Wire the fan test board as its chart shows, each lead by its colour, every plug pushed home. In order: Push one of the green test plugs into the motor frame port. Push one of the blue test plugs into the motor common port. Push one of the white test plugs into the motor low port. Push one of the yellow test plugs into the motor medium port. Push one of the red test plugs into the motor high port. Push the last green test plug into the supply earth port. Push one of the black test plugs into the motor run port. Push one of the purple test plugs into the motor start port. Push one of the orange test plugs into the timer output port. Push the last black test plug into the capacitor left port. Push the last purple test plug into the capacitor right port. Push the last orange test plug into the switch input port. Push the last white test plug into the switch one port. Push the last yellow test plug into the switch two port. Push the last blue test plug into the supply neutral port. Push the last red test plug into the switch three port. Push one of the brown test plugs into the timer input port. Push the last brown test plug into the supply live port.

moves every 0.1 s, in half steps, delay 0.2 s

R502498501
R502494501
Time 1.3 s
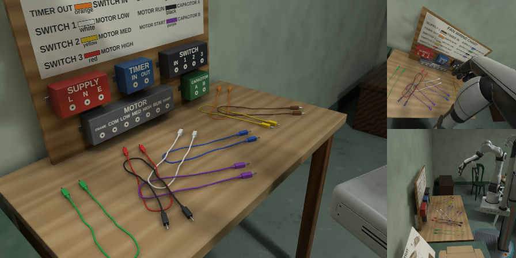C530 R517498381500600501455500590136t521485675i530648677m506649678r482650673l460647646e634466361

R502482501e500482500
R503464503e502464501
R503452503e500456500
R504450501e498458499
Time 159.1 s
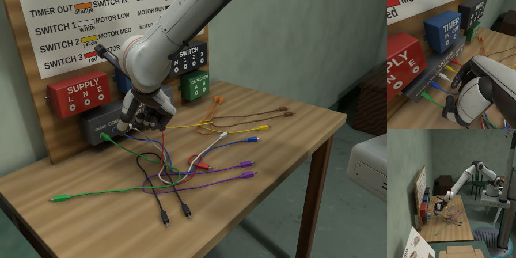C530 R450606432449586505536516592010t524544654i525590657m509561605r486557594l469555584e554484382

R458502418508466501500
R458502418508466501500
R460504419508468501500
R462508419508468501500
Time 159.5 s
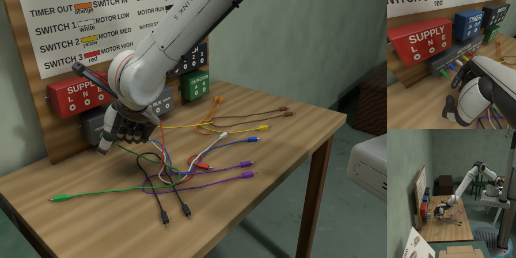C530 R439608411450586497508509599010t524544654i525590657m509561605r486557594l469555584e552485375

R465512424508468501500
R469514436508470501500
R474518447506474500500
R483522463504480499500
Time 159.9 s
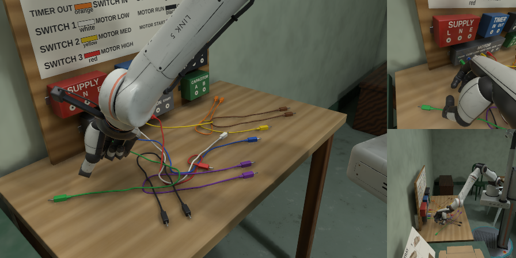C530 R433611397452587492488503599010t524544654i525590657m509561605r486557594l469555584e550488369

R490520475504486501500
R495510490501492503500
hold
hold
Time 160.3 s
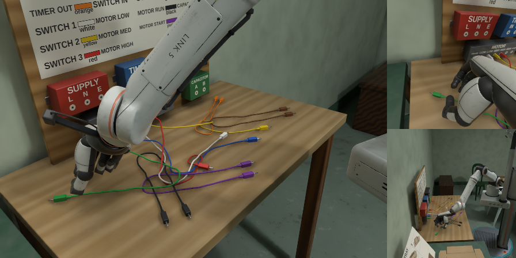C530 R430615390453588489476500597010t524544654i525590657m509561605r486557594l469555584e548491368

hold
hold
R503498499
R492502497
R473510497500496500500
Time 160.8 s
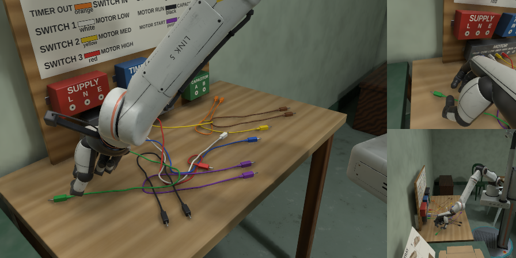C530 R430615390453587488476500597010t524544654i525590657m509561605r486557594l469555584e548491368

R463518498
R465526498500498500500
R471528498
R482528498
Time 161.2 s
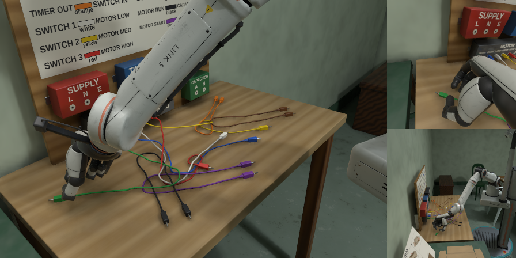C530 R423619390454588488475500597010t524544654i525590657m509561605r486557594l469555584e544498368

R492526499
R498520499
R500514500
R500508500
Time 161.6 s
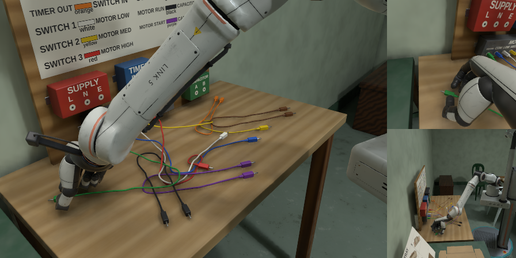C530 R420626390454588488474500597010t524544654i525590657m509561605r486557594l469555584e542505368

R503504499
R503500499i500499500
hold
hold
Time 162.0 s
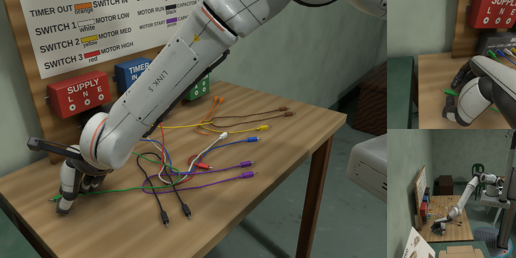C530 R419627390453588488474500597010t524544654i525589657m509561605r486557594l469555584e541506368

Rt500504500i500495500
hold
Rt500504500i501495500
Ri501495500
Rt500502500i501495500
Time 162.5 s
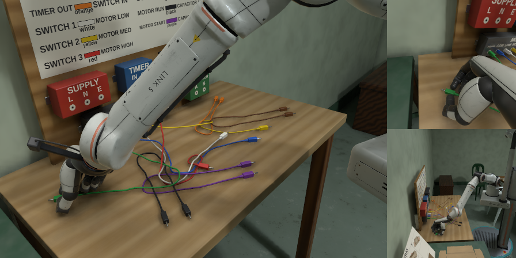C530 R419627389453588488474500597004t525548654i525585657m509561605r486557594l469555584e541506368

Rt499503500i500495500
Rt499503500i500495500
Rt500502499i500497498
Rt501510495i502490494m500500496r500500497l501501497
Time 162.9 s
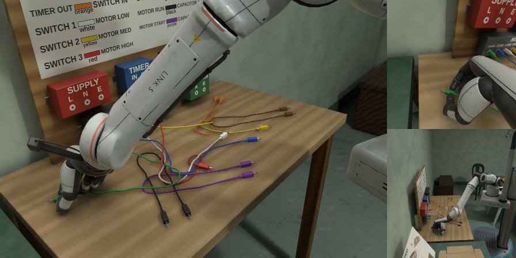C530 R419626389453588488474500597000t524550655i526580657m509561605r486557594l469555584e541506368

Rt502518491i503483489m500499495r500500496l501501496
Rm500500495r500500496
Rt502514494i503486493m500500495r500500496l501501496
Rt501510496i502490495m500500495r500500496
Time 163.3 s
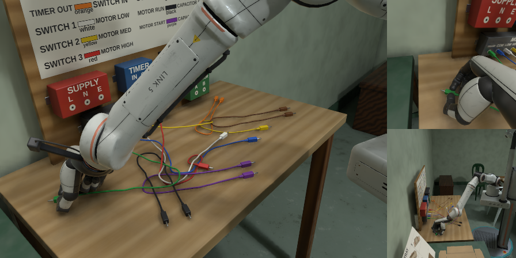C530 R419627389453588488474500597000t525551654i526579656m509561600r486557590l470556581e541506368

Rt501508497i502491496m500500496r500501496l501501497
Rm500500496r500501496l500501497
Rm500500496r500501496l500501497
Rm500500496r499501496l500501497
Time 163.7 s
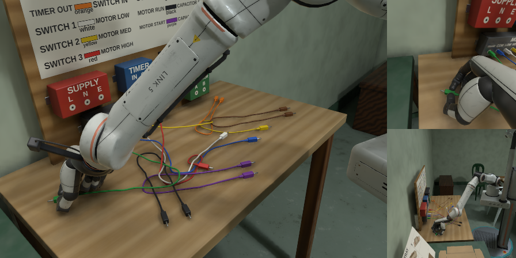C530 R419627390453588488474500597000t525551654i527579657m509561595r486558585l470558576e541506368

hold
Rm500502498r499501497l500501498
R502494501
R502486501m500502499r500502498
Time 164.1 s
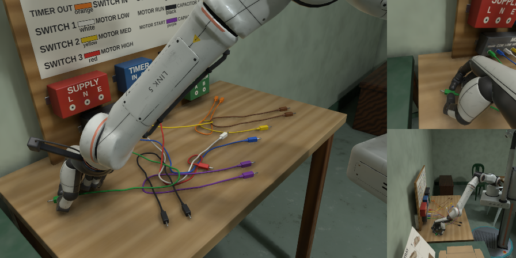C530 R419627390453588488474500597000t525551654i527579657m509562590r486559581l469559573e541506368

R503476499
R503470499
R505462491497496503500
R509450480489492509500
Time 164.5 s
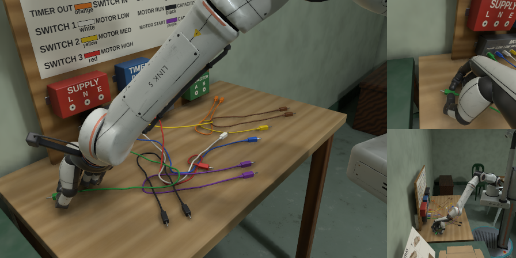C530 R419623389453587488474500597000t525551654i527579657m509564589r486560579l469559572e542503368

R516446467480488514500
R518454460476486515500t502511495i501489494
R518466453472484514500t502513494i501487493
R514472452470484509500t502515493i502485491
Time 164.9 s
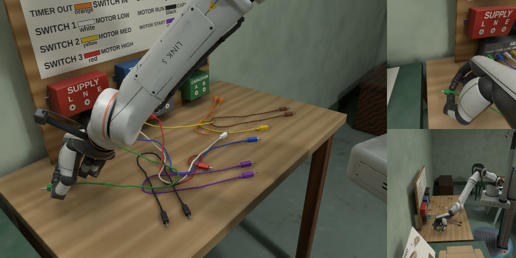C530 R422612382447581473467509594000t525551654i527579657m509564589r486561579l469559572e548492369

R513476451469486504500t503518491i504483489
R509474450470486502500t503520490i504481488
R509478455472488501500
R507486473483492500500
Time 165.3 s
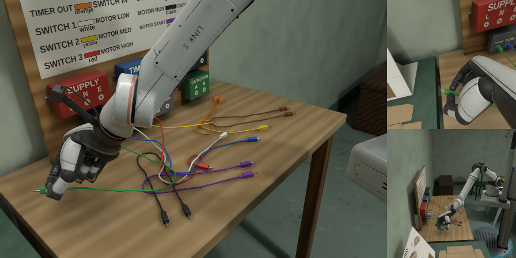C530 R424607370448571451457528586000t525551654i526579657m509564589r486561579l469559572e552486371

R505496491
Rm500500499
Rt502515493i502485491m500501498r499501499l500501499
R503498499498500499500t502510495i501489494r499502498l500501498
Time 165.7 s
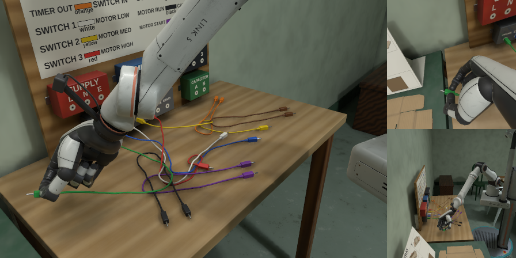C530 R425605366450567445454534582000t525551654i526579657m509564589r486561579l469559572e552485372

Rt502509496i502491495l500500499
Rr500501500
Rm500500501r500500501l501499501
R503496497500498500500
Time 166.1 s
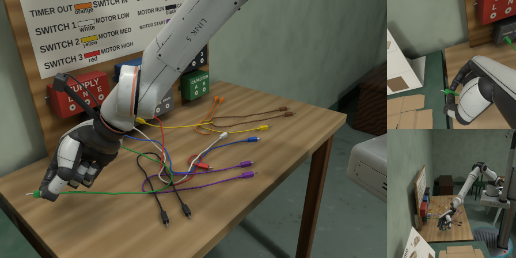C530 R425605366450566444454535582000t525551654i526579657m509565588r485562578l468560571e552485372

R502492488496498501500
R502488482492496499500
R502484475488494498500
R503482473487494495500
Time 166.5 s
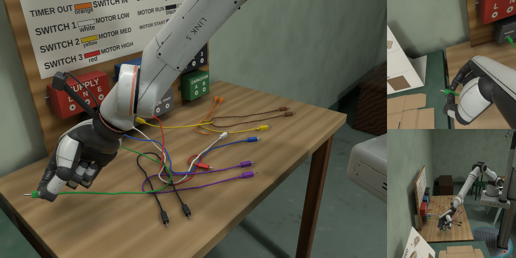C530 R425603363452564440452538579000t525551654i526579657m509565588r485562579l469559572e553484372

R500478468486496491500
R498476463487496489500t502511495i502489494
R493468458486496487500t502514494i502487492
R494466456486496485500t503516493i503485491
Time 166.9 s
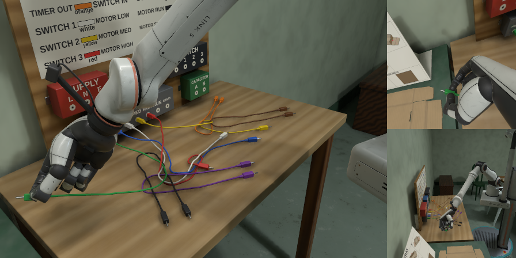C530 R424599357457561434453547574000t525551654i526579657m509565588r485562579l469559572e553484372

R493466458489496483500t503518492i504483490
R494470462493498485500t503520490i504481488
R495476471496500488500
R499488485
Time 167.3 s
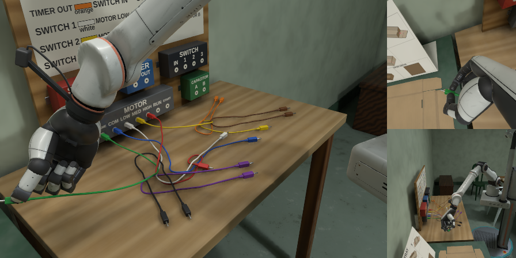C530 R423593348465560429458558570000t525551654i526579657m509565588r485562579l469559572e553484369

hold
hold
R502496501t503515493i503485491r500500499
R503496499t502511495i501489494m500500498r500501498l500501499
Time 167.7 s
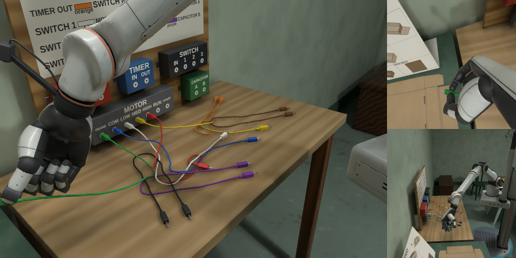C530 R423592346466561428460560570000t525551654i527579657m509565588r485562579l469559572e553484369

Rt502508497i500491495m500500499r500501499
Rl501500500
Rt502508496m500500501r500499501
hold
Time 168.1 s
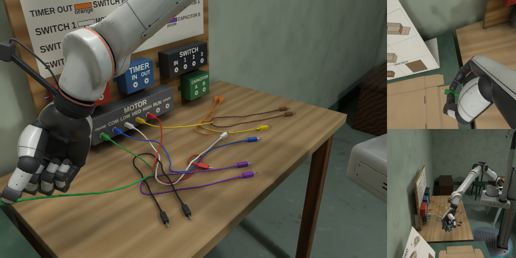C530 R423592346466561428460560570000t525551654i527579657m509565587r486562578l468560571e553484369

B501501500
B510504500
B522508500
B529511500
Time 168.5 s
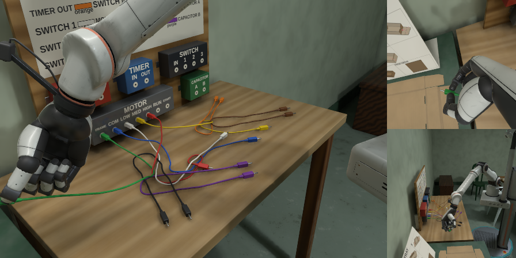C530 R421591347466561428460559570000t525551654i527579657m509565588r486561579l469560571e551484370

Ri501491495m500499501l500500501 B524509500
B512505500
hold
Rl501500500
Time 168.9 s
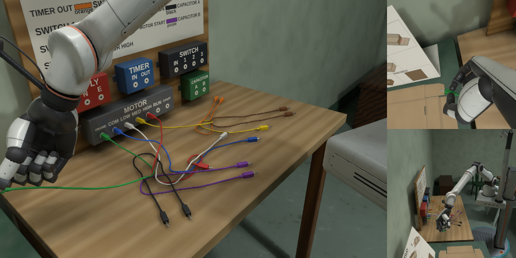C530 R414592354467561428460560569000t525551654i526579657m509564589r486561579l468560572e544484377

hold
hold
hold
hold
